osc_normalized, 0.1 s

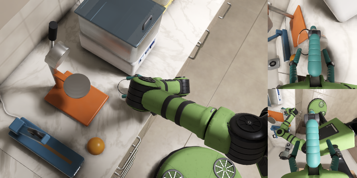R 286 20 661, 0 0 -100, 0 -100 0, 102. L 431 386 56, 34 74 -57, 67 -62 -41, 81. Camera -33 549 1184, 38 -15 -91, -22 -97 7

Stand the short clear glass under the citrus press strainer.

[0.000, 0.000, 0.000, 0.000, 0.000, 0.000, -1.00, 0.003, 0.017, 0.047, 0.000, 0.000, 0.013, -0.40]
